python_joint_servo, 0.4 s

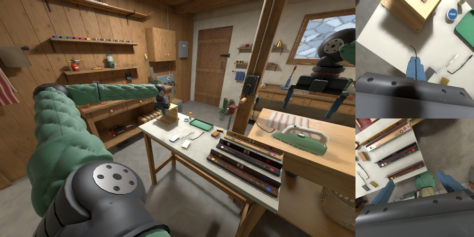R joints 110 18 -89 88 -71 97 -108, 762 89 1258, 0 0 -100, 0 -100 0, 110. L joints 49 103 -54 107 84 -70 45, 573 798 1031, 25 18 -95, 58 -81 0, 1. Torso joints 663. Camera 119 77 1450, 56 68 -48, 77 -64 0
right.servo_j([1.922, 0.315, -1.554, 1.541, -1.243, 1.699, -1.890])
right.gripper.move(0.110)
left.servo_j([0.862, 1.799, -0.950, 1.875, 1.463, -1.218, 0.789])
left.gripper.move(0.001)
torso.move(0.663)

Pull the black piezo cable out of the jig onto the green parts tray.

left.gripper.move(0.000)
